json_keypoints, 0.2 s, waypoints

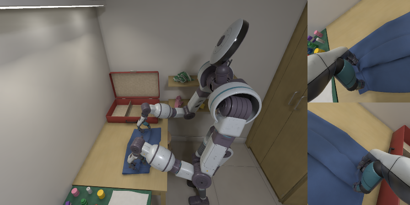R 560 -166 45, -41 0 -91, 91 -1 -41, 53, tips 21 21 153, 30 94 155, 6 95 154. L 557 205 47, -41 -3 -91, -91 -7 41, 52, tips 21 -22 153, 30 -94 155, 6 -94 155. Base. Camera 337 835 1056, 11 -82 -56, -99 -9 -6
{"right": {"points": [608.8, -166.0, 154.3, 526.7, -166.2, 59.5, 593.1, -166.6, 29.9], "thumb": [21.2, 21.2, 153.0], "index": [29.9, 94.1, 154.9], "middle": [5.8, 94.6, 154.4]}, "left": {"points": [605.9, 208.2, 157.0, 524.1, 202.3, 62.2, 589.8, 207.1, 32.7], "thumb": [21.2, -21.7, 153.3], "index": [29.7, -94.2, 154.7], "middle": [5.9, -94.2, 154.8]}, "base": [0.0, 0.0, 0.000]}

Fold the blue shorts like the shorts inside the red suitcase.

{"right": {"points": [608.8, -165.9, 154.3, 526.7, -166.1, 59.5, 593.1, -166.6, 29.9], "thumb": [21.3, 21.3, 153.0], "index": [29.2, 94.5, 155.0], "middle": [5.5, 94.6, 154.5]}, "left": {"points": [607.5, 208.2, 157.0, 528.2, 202.5, 61.1, 588.8, 206.9, 33.8], "thumb": [21.2, -26.2, 153.3], "index": [29.7, -90.7, 154.7], "middle": [5.9, -90.2, 154.9]}, "base": [-0.1, 0.0, 0.000]}
